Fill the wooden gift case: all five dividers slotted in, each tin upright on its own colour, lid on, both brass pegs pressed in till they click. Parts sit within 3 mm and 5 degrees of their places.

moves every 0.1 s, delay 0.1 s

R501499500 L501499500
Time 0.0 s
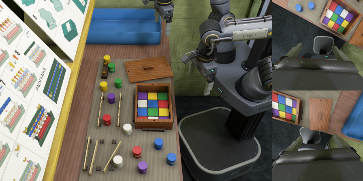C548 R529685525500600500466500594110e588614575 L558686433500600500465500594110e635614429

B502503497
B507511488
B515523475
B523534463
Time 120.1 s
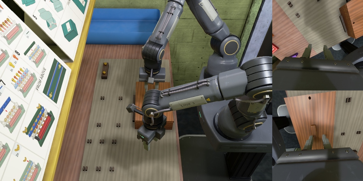C548 R512727464500600500400500504033e549629521 L512717384500600500562500578041e578618373

R461504546500505500500
R459504548500505500500
R459504549500505500500
R459504548500505501500
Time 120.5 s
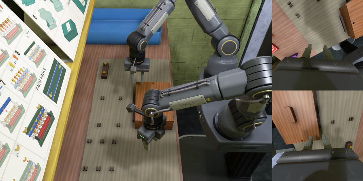C548 R495729484501600500401501511033e547634529 L511717384500600500562500578041e578618373

R460503547501505501500
R460503547501505500500e487520514
R459504547500505500500e485523514
R459504547500505501500e485524511
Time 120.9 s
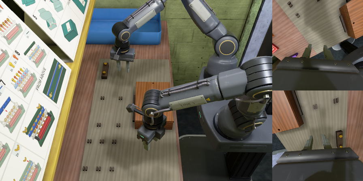C548 R478731504501600500402501519033e543642535 L511717384500600500562500578041e578618373

R460504546500505501500
R460504547500505501500
R463509543501504501500
R468518537501504501500
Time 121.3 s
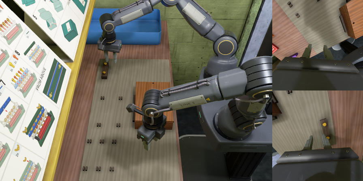C548 R461733524500600500403500525033e535653538 L512717384500600500562500578041e578618373

R479522524
R490520512
R497512504
R500505501
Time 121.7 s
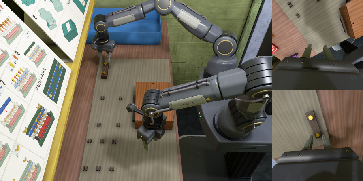C548 R455742530500600500404500527033e531662538 L511717384500600500562500578041e579618373

R501501500500501500500
R501499499
hold
hold
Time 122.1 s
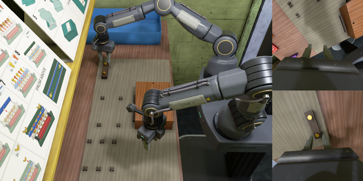C548 R455742530500600500404500528033e531662538 L512717384500600500562500578041e578618373

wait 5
R502500499500500500494
R502502499
R502508500
R502514501
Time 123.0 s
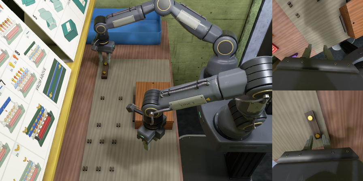C548 R456744530500600500404500528027e531663538 L512717384500600500562500578041e578618373

R502514501
R501509500
hold
R501501500
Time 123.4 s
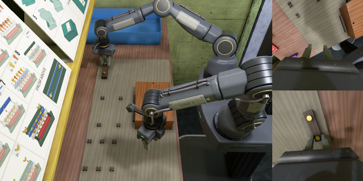C548 R456748530500600500404500528027e530664538 L512717384500600500562500578041e578618373

hold
hold
hold
R501499499500499500473
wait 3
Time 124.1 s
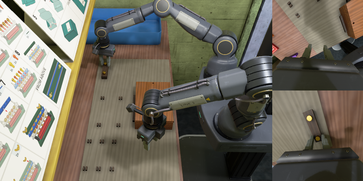C548 R456748530500600500404500527016e530665538 L512717384500600500562500578041e578618373

hold
hold
R501496500
R501491500
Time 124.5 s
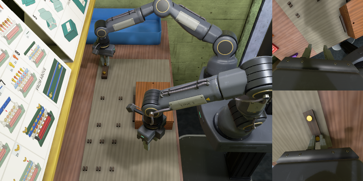C548 R456747530500600500404500527014e530664538 L511717384500600500562500578041e578618373

R501481500
R502468500
R509465495
R519471488
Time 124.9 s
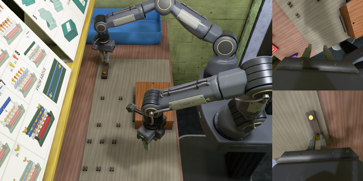C548 R458736529500600500404500527014e533658538 L512717384500600500562500578041e578618373

R531481479
R542488471e524467506
R548492467e526468505
R550494466
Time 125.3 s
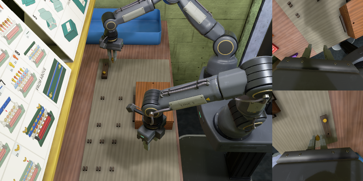C548 R472731518500600500404500527014e543644540 L512717384500600500562500578041e578618373

R550494465
R550494465
R550494466
R551494465
